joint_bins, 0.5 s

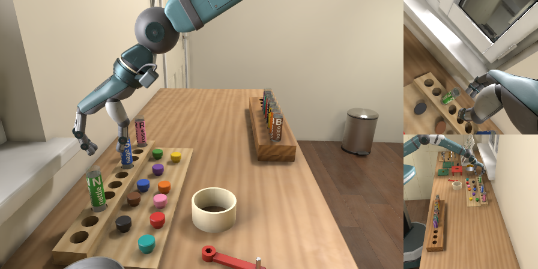R joints -31 53 67 23 0, 680 389 151, 0 -1 -100, 86 52 0, 38, tips 16 20 124, 24 73 125, 7 73 125. Torso joints 687. Base. Camera 257 750 394, 46 -80 -39, -87 -50 -1

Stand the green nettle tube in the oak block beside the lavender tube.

122 144 102 139 128 101 128 128 128 128 128 128 128 128 128 128 128 128 128
